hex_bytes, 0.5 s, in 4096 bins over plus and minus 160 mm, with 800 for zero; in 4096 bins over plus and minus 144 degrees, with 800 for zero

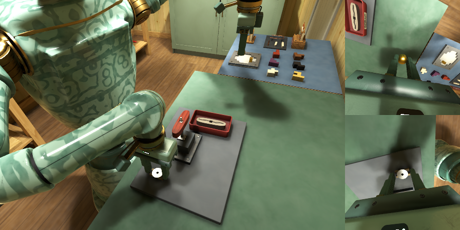R -71 471 306, 0 100 0, -91 0 41, 42. L 211 321 663, 1 100 -1, 29 0 96, 23. Base. Camera 1368, -4 67 74, 100 6 0

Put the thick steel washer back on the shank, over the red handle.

8008027FF800800800FC2800800800800800800FFF800800800
